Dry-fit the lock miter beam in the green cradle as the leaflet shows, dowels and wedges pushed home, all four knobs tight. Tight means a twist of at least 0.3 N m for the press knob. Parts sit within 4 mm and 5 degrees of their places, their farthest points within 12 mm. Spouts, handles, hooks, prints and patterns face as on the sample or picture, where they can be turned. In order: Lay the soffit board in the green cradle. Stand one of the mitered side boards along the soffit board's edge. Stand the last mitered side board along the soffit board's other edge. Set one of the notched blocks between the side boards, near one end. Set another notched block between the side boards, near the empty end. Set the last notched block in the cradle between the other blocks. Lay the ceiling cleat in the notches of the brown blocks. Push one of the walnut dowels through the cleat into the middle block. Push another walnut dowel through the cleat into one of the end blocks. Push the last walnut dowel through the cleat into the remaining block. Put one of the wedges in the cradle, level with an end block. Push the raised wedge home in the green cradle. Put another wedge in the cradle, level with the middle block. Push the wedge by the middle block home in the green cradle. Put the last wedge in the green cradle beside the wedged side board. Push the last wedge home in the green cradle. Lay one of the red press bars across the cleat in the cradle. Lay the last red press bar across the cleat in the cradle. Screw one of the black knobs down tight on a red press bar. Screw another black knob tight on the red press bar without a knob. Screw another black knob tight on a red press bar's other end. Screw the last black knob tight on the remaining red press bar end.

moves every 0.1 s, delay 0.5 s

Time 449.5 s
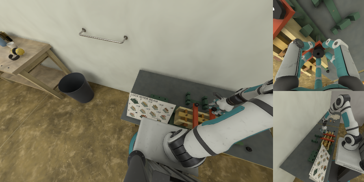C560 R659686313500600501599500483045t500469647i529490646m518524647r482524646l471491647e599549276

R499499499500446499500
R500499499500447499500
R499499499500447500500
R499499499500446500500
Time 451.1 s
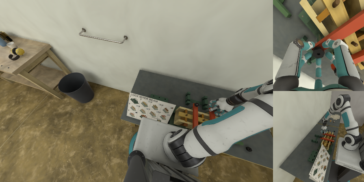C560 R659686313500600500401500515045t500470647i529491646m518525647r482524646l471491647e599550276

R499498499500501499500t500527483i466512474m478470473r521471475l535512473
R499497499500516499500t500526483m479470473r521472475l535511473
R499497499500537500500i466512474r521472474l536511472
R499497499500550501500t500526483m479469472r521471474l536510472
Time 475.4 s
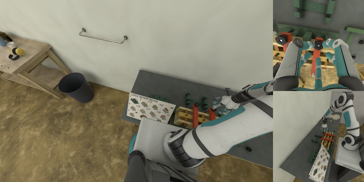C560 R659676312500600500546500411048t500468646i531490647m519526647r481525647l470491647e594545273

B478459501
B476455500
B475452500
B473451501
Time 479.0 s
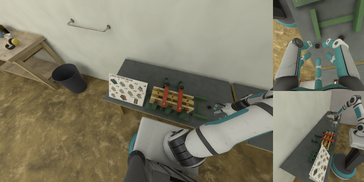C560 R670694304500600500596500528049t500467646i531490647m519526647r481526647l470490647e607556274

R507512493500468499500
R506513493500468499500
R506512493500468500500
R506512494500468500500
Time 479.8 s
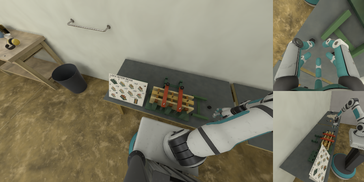C560 R676705299500600499538501592049t500467646i531490647m519526647r481526647l470490647e615564274

R505513494500468500500
R505513494500468500500
R505513495500468500500
R505513495500468500500
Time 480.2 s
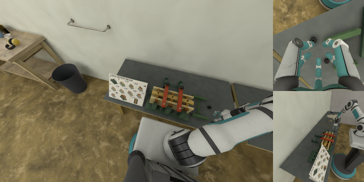C560 R679711297500600500486500599049t500467646i531490647m519526647r481526647l470490647e619569274

R503515495500471500500
R503516496501476499500
R502517497501485499500
R500515498500494500500
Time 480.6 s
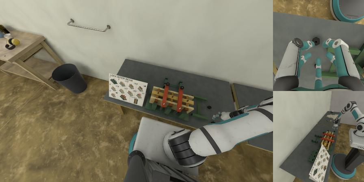C560 R682717295500600499442500581049t500467646i531490647m519526647r481526647l470490647e622574273

R499509499
hold
hold
hold
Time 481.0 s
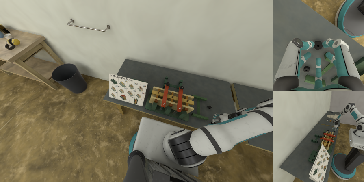C560 R683724293500600500421500561049t500467646i531490647m519526647r481526647l470490647e625580273

R499505500500497499500
R499511501500494499500
R498513501500495500500
R499510500
R499508499
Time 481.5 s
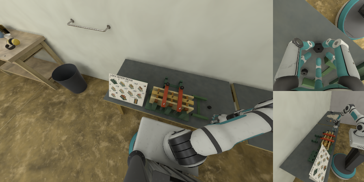C560 R683727293500600500420500561049t500467646i531490647m519526647r481526647l470490647e626582273

R499506499
R498504499
hold
hold
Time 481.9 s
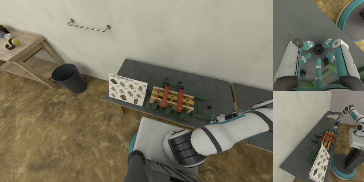C560 R683731294500600500417500556049t500467646i531490647m519526647r481526647l470490647e627586274

hold
hold
Rt500501500i498501500m499498500r501498500l501501500
Rt500504500i495502500m497496500r503496500l505502500
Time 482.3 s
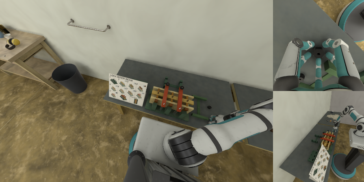C560 R683734293500600500417500556049t500467646i531490647m519526647r481526647l470490647e628588274

Rt500508500i492503500m495493500r505493500l508503500
Rt500510500i490503500m493491500r506491500l510503500
Rt500510501i495502500m497496500r503496500l505502500
Rt500504501i497501500m498498500r502498500
Rt500510494i484505491m490486491r510486491l516505491
Rt500520486i469509479m481473478r519473478l530509479
R499498500t500525482i464511472m477468471r523468472l536511473
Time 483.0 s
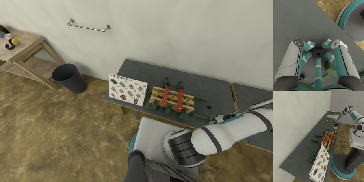C560 R683734294500600500417500556038t500473646i526492647m516521647r484522647l474492647e628588274

R499490500t500527482i463511471m477468470r523468471l536512472
R496480500500499500500t500527482i462511470m476468470r523468471l537514471
R486472502500495500500t500527482i462511470m477467469r523467470l537514470
R475466505500491500500
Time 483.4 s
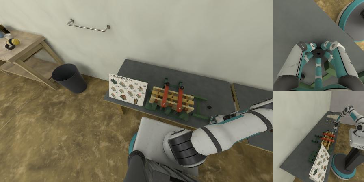C560 R683734294500600500417500556032t500477647i522493647m514519647r486520647l478493647e628588274

R466465507500486500500
R460466508500481500500
R457468509500479500500
R456469510500479500500
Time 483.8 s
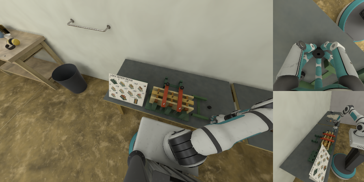C560 R682729294500600500416500555029t500478645i522494646m513518646r487519646l479492646e625581274

R455470510500479501500i461510470l537515470
R454471510500479501500
R454473509500480501500
R454473509500480501500
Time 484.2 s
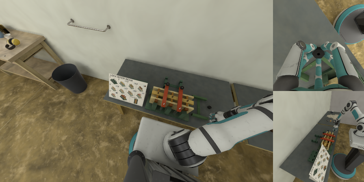C560 R668714297501600500406501534029t500478645i522494646m513518646r487519646l479492646e614564275

R454473510500479501500
R454474510500479501500
R454475510500480500500
R453475510500480500500
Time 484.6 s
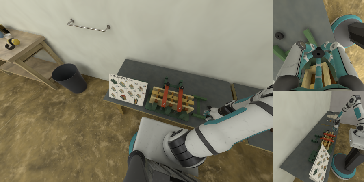C560 R649702302501600500400501504029t500478645i521494646m513518646r487519646l479493646e600551276

R453476510500479501500
R453477510500479501500i461509470l536516470
R452478511500482501500
R452481511500484501500
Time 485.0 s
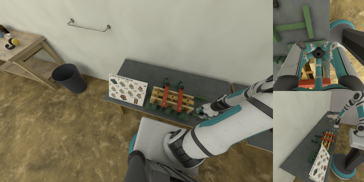C560 R629691306501600500404500473029t500478645i521494646m513518646r487519646l479493646e585540274

R454488510500485501500
R459496509500486501500
R474506506501491501500
R490513503
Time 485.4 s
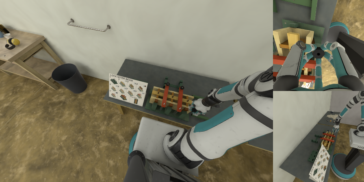C560 R607680311501600499418501443029t500478645i521494646m513518646r487519646l478493646e569533268

R499510500500500501500
R501503500
hold
hold
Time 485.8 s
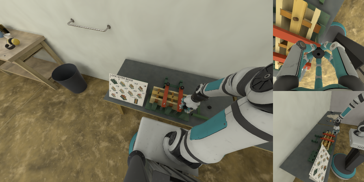C560 R591677315501600499430501429029t500478645i521494646m513518646r487519646l478493646e561531266

hold
hold
R502500499
Rr521466470l537515471
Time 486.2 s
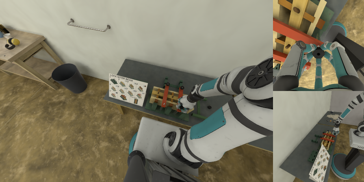C560 R590681315501600500431500428029t500478645i521494646m513518646r487519646l478493646e562532269

hold
hold
R500500499
R500502499
R500504499
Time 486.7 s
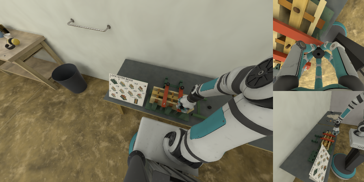C560 R590681315501600500431500428029t500478645i521494646m513518646r487519646l478493646e563532269

R500505500
R500505500
R500505499
R501505499
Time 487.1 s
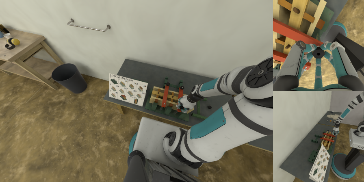C560 R590681315501600500431500428030t500478645i521494646m513518646r486518646l478493646e563532269

R501505499
R500505499
R500505499t500527481i461509470r524468470
R500503499
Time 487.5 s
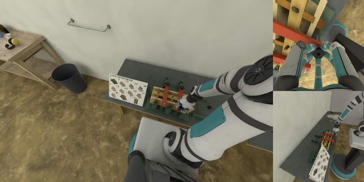C560 R590684315501600500431500428030t500478645i521494646m513518646r486518646l479493646e564533271

R500499499
hold
hold
hold
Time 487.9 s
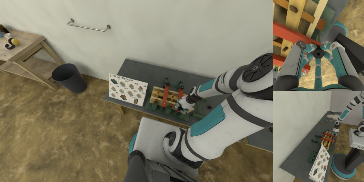C560 R590686316501600500431500428029t500478645i521494646m513518646r486518646l479493646e565534274

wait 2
R500499499501522500500
R500499499501544500500
R500499499501553500500m475468469r521466470l536514471
R500499499500553500500
R500499499500553500500
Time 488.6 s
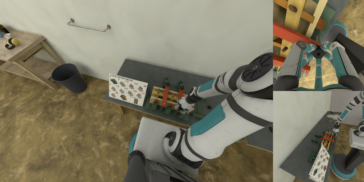C560 R590686315501600500431500428029t500478645i521494646m513518646r487519646l479493646e565534274

R500499500501553500500
R500499499501553500500
R500499499501554500500
R500499500500554500500
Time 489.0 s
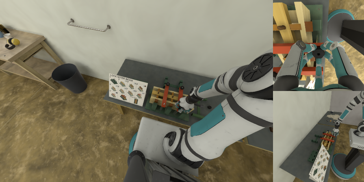C560 R590686315500600500401500490030t500477645i521493646m513518646r487519646l478493646e565534273

R500498500500553499500
R500498500500553499500
R500499499501553500500
R501498499501554500500r524468470l537514471
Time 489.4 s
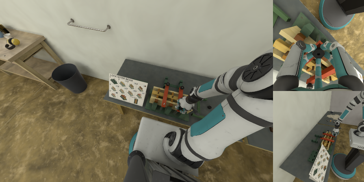C560 R590686315500600500422500563030t500477645i521493646m513518646r486518646l478493646e565534273

R500498499500554499500
R500498500500553499500
R500498499501553500500
R501498499501554500500
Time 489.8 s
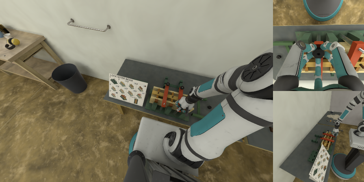C560 R590686315501600500490500599029t500477645i521493646m513518646r485518646l478493646e565534274

R501498499500554500500
R500498499500553500500
R500498499500553499500
R500498499500553499500
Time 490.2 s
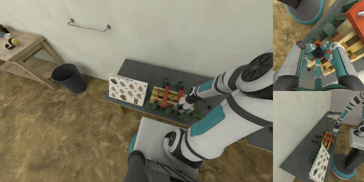C560 R590686315501600500571500571030t500478645i521493646m514518646r486518646l479493646e565534274

R500498499500553500500
R501498499501554500500
R501498499501554500500
R500498499500553500500t500524485i466509476m477472475r522472476l533511476
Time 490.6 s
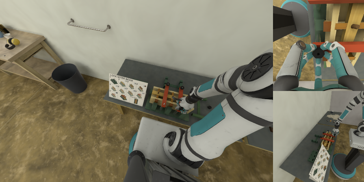C560 R590686315501600499600499500030t500478645i521493646m513518646r486518646l478493646e565534274

R500498499500553500500t500510495i484504492m489487492r510487492l515505492
R500498499500553500500t500499500i499500500m500499500r500499500l500500501
R500498499500554500500i500499500m501500500r499500500l499500500
R500499499500554500500i500500499
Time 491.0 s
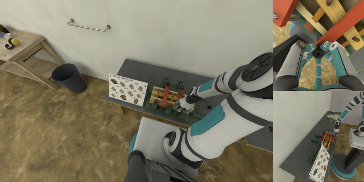C560 R590686315500600499577499436030t500478645i521493646m514518646r486518646l479493646e566534274

R500499499500540499500t500500499i500500499m500500499r499500499l500500499
R500499499500518500500t500498499i501500499m500501499r499501499l499500499
R500499499501504500500t500496499i503499499m501503499r497502499l497499499
Rm501503499
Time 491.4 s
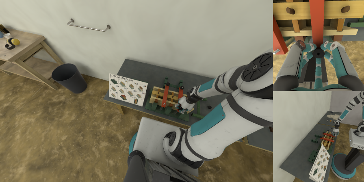C560 R590686315500600499510499400034t500475646i523493647m515519647r485520647l477493647e566534274

R500499499500500500500t500499500i502499500r498502500
Rt500500501i503499500m502503500r499502500l497499500
Rt500499502i503499501r500502501l497499501
R501500499500486500500m501502501
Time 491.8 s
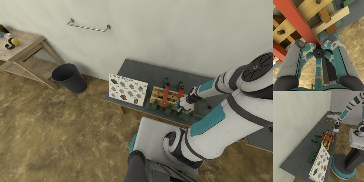C560 R590686315500600500474500403038t500473645i525492646m516521646r484522646l475492646e565534273

R501500499500465500500t500498501
R500500499500451500500
R500500499500447500500
R500499499500447500500
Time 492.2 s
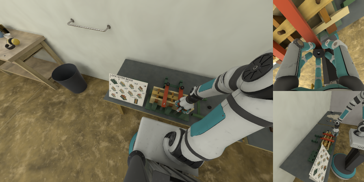C560 R590686316500600500474500403043t500472646i528491646m518524646r482524646l472492646e565534273

R500499499499447500500l500499500
R500499499499447500500
R501500499500447501500
R501500499500447501500
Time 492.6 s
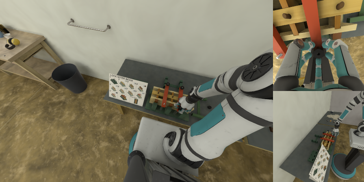C560 R590686316500600499535499406045t500470647i529491646m518525647r482525647l471491646e565534274

R500499499500446500500
R500499499500446500500
R500499499499447500500
R501500499499447500500
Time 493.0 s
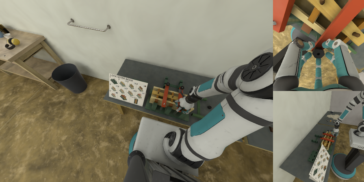C560 R590686316500600499595499468045t500470647i529491646m518525647r482525647l471490646e565534274

R500500499500447500500
R500499498500447501500
R500499499500447501500
R501499500500447500500
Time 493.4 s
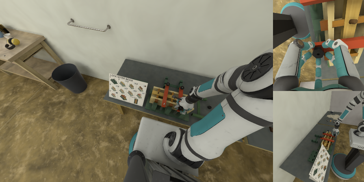C560 R590686316501600499590499544045t500470647i529491646m518525647r482525647l471490646e565534274

R501500499500446500500
R500499499499446500500
R500499499499447500500
R501499499500447500500
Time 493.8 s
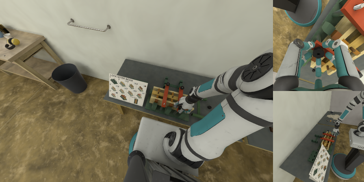C560 R590686316501600500532500595045t500470647i529491646m518525647r482525647l471490646e565534274

R501500499500447500500
R500500499500446500500
R500499499500446500500
R500499499500447500500
